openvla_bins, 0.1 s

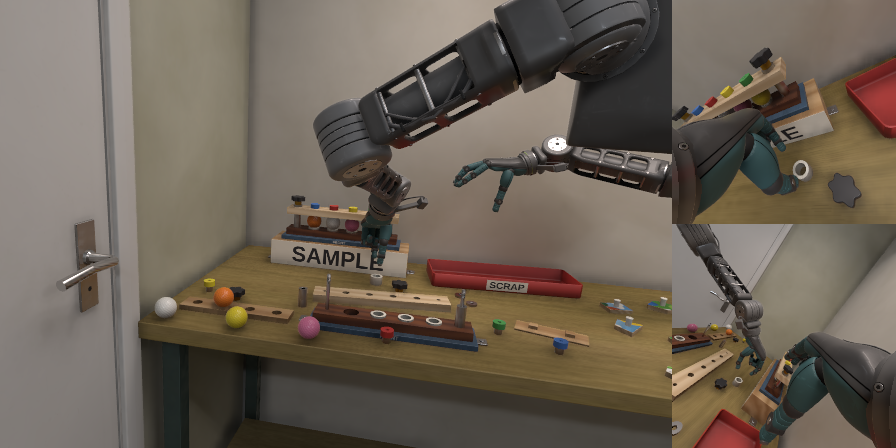R 365 -74 1188, -55 82 18, -84 -54 -10, 96, tips 15 -12 123, 21 106 124, 4 106 125, -13 107 122. L 105 83 1171, -6 97 21, 17 22 -96, 26, tips 15 -18 124, 15 -75 125, 6 -43 74, -10 -40 66. Base. Camera 1263, 6 -97 -22

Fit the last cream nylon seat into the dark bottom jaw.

128 128 128 128 128 128 255 128 128 128 128 128 128 128 128 128 128 128 128 128 129 128 128 128 128 67 128 128 128 128 128 128 128 128 128 128 128 128 128 128 128
